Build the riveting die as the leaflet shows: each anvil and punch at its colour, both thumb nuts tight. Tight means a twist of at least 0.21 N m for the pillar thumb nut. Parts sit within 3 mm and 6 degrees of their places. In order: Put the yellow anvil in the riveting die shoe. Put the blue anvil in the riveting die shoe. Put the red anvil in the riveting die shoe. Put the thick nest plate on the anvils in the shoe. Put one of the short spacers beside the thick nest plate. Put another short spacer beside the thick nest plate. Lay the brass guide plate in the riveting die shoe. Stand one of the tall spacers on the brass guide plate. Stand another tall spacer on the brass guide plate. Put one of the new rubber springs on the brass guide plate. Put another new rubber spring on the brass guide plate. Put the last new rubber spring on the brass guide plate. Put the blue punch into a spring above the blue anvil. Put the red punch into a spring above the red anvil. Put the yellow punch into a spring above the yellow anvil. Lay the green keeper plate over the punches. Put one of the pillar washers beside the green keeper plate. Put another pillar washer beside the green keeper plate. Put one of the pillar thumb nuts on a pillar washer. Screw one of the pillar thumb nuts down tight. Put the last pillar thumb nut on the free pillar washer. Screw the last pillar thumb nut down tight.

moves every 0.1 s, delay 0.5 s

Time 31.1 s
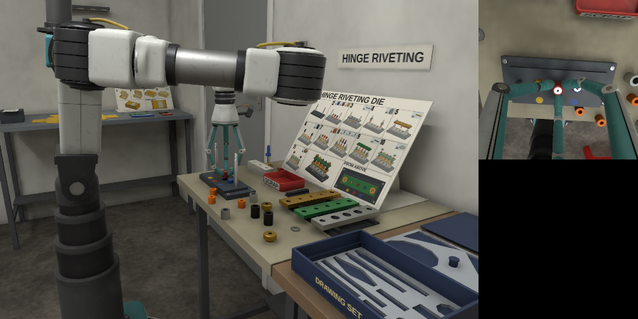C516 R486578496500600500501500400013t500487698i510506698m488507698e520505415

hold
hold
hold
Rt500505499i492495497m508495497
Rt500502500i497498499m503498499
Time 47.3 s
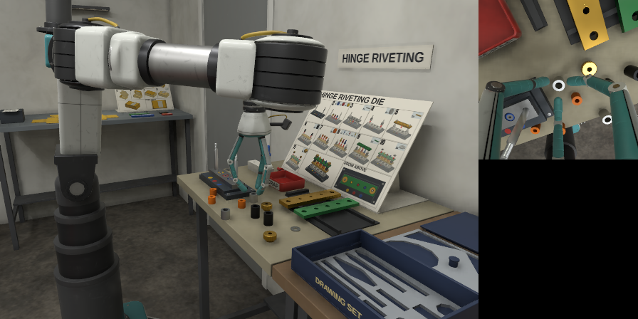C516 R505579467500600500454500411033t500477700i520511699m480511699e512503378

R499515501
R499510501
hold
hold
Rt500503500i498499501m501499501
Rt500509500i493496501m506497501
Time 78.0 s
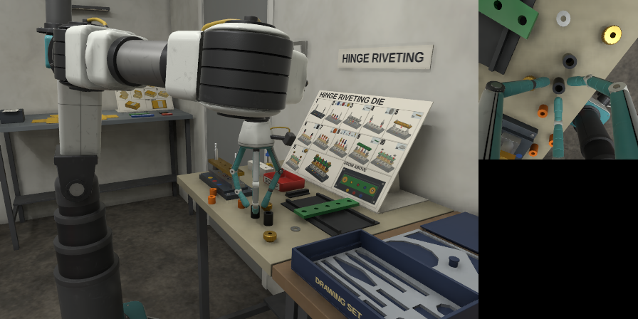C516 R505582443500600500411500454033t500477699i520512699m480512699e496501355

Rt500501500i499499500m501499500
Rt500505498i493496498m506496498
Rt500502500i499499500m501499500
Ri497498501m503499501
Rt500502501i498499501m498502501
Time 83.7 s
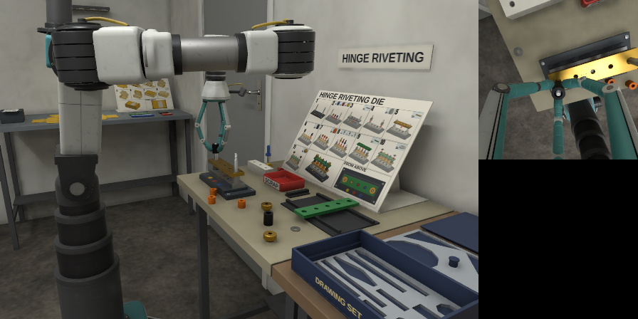C516 R478564512499600499465499406016t500486698i512506698m486508699e520494434

Rt500498500i502501500m498501500
Rt500496500i503502500m497501500
Ri503502500m498501500
Rt500497500i503503500
Rt500498501i502502501m499501500
Rt500498501
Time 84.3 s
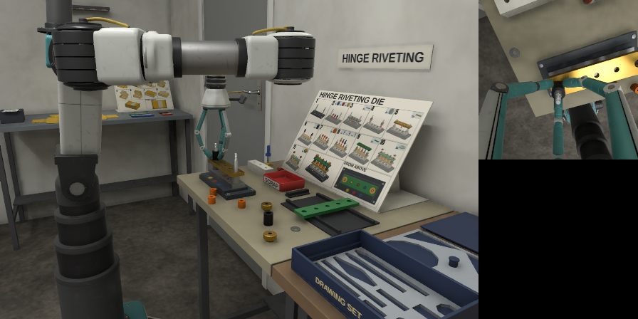C516 R478569512499600500465499406020t500484698i514507699m484509699e520497434

hold
hold
R498489501
R499477500i500501500
R499459498500499500500
R501447493500498500500t500498500i502501500m499501500
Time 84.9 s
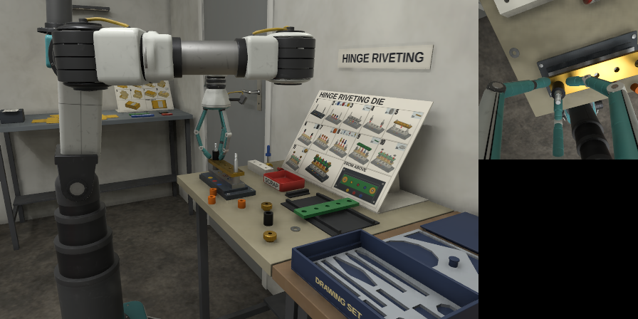C516 R478569512499600500465499406030t500478699i519510700m481511699e520497434

R507446481
R514455465500498499500
R520475451500498499500
R524493443500498500500e501502431
R526508439499498500500e497508427
R526514438499498500500
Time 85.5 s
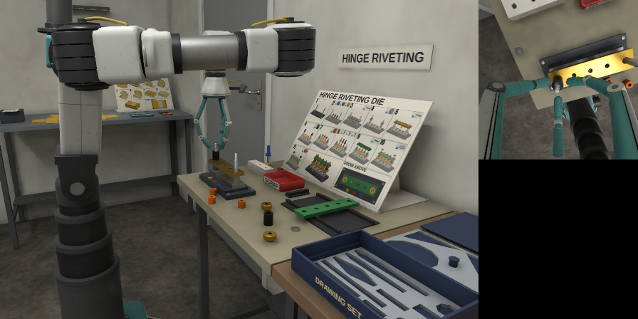C516 R479555511499600500466500406032t500477699i520511700m481511699e520489431

R525516438
R525517439499498500500
R526517439
R526517439499498499500
R526517438
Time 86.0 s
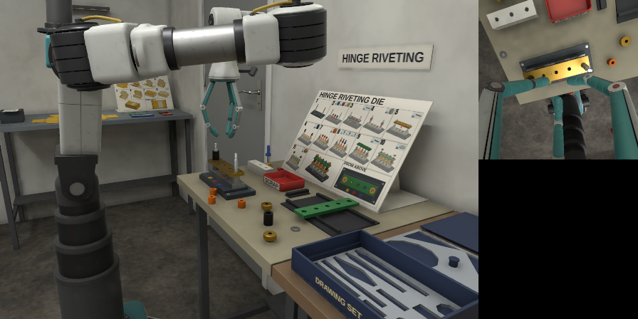C516 R487548492499600501468500405034t500476699i521512700m480512699e520488410

R525517438500498499500
R526518439
R525521441499498500500
R522530447499498499500
R518539456499498499500
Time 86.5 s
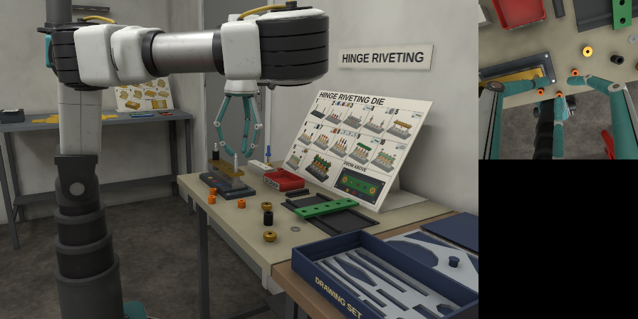C516 R498556466499600500470500404034t500476699i521512700m480512699e512494379

R512540471
R506534484e485502485
R502522494e493500493
Re496500496
hold
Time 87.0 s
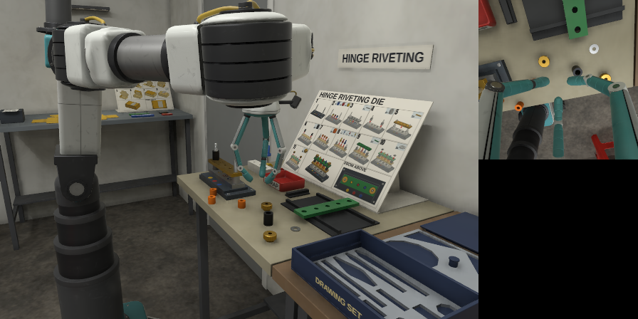C516 R510566439499600501473500404034t500476699i521512700m480512699e492499351

hold
hold
hold
R499505501
R499512501500499500500
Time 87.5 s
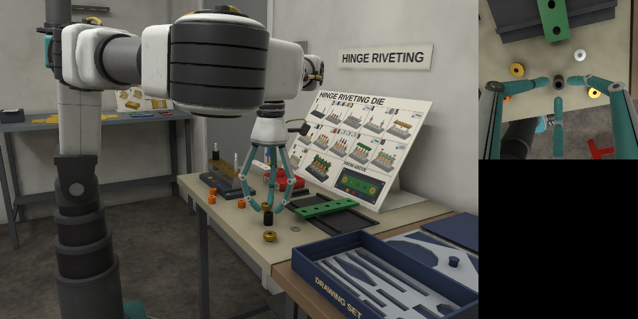C516 R512578433500600500474500403034t500476699i521512700m480512699e489500348

R499517501
R499518501
R499512500
hold
R499501500
Rt500503500i497499500m502499500
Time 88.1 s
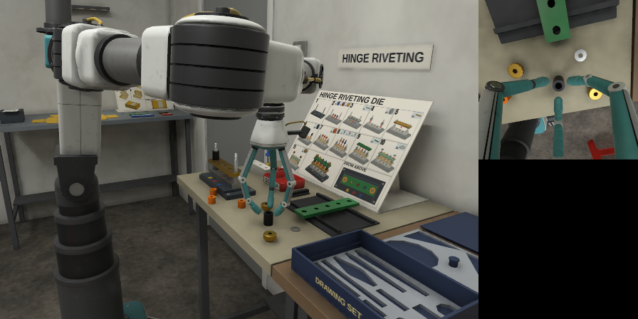C516 R512580433500600500474500403034t500476699i521512700m480512699e489501348

Rt500508500i492496500m507496500
Rt500501500i497499500m502499500
Rt500506498i492495497m507495498
Rt500504500i497498500m503498500
Rt500504501i497498501
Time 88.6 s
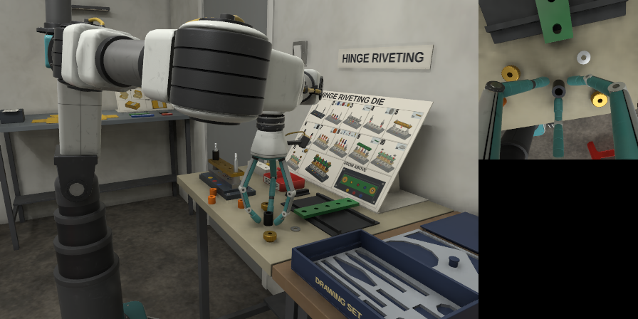C516 R512584433500600500475500403034t500476699i521512700m480512699e490501348

Rt500499500i499500500m501500500
Rt500503498i494496497m506496497
Rt500508496i489493494m511493495
Rt500509497
Ri490494496
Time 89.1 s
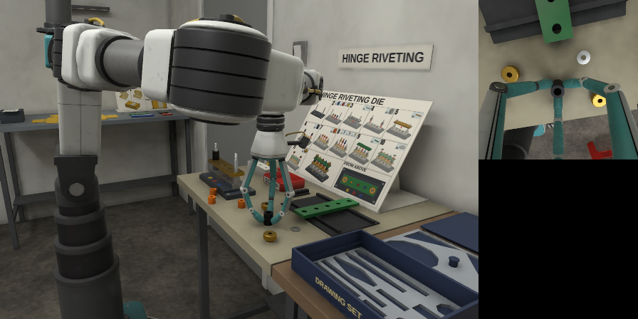C516 R512584433500600500475500403018t500484699i513508699m486508699e490501348

Ri491494497m510495497
hold
hold
R497490504
R494481510
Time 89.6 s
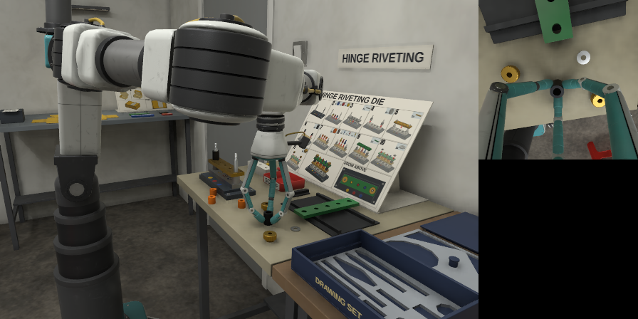C516 R512584433500600500475500403016t500484698i511507698m488507698e490501348

R489470525
R483463539m509493496
R479459549
R477458553e536489544
R476457554
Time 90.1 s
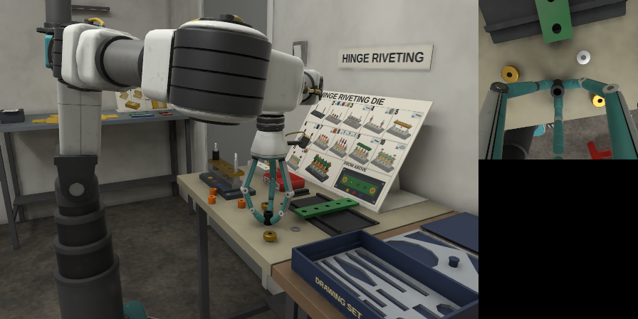C516 R512584433500600500475500403016t500484698i512507698m488507698e490501348

R476457554
R476457554
R476457554
R476460554e524481560
R477468551i491493497m509494497e519482556
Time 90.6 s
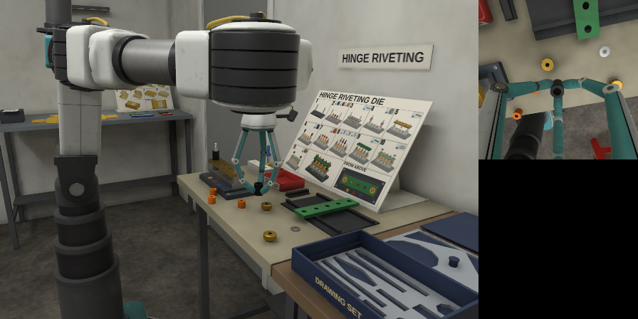C516 R506570448500600500475500403016t500484698i512507698m488507698e501499360

R483487538e512492539
R490506521e505501519
R495512508
hold
Ri491492496
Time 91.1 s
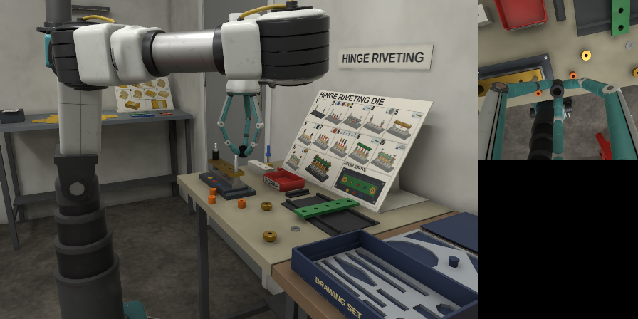C516 R497553471500600500475500403016t500484698i512507698m488507698e515492385

hold
hold
R498500500
R498501500
R498502500
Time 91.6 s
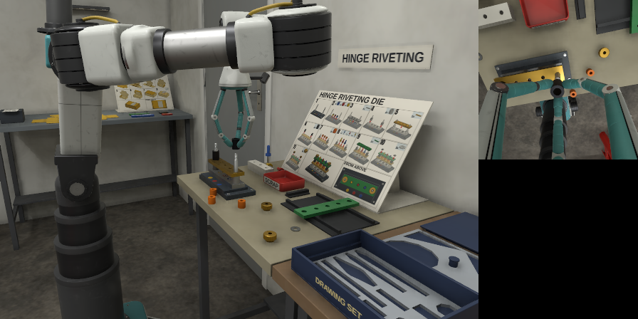C516 R493552480500600500475500403016t500484698i512507699m488507698e518490396

R498502500
R499506500
R499511500
R499516501
R499519501
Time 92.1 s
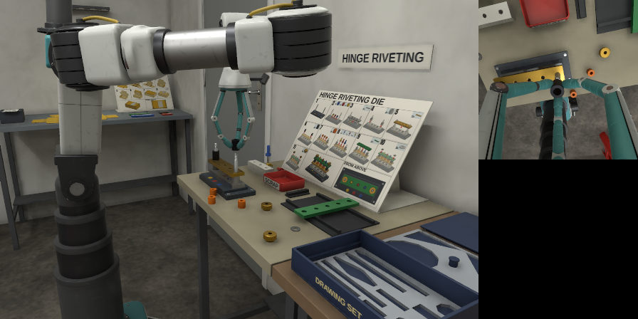C516 R493553480500600500475500403016t500484698i512507699m488507698e518491396

R498523501
R498527500m508493497
R498525500
R499520500t500506499i493494497m506495498
R499512501t500502499i498498499m502499499
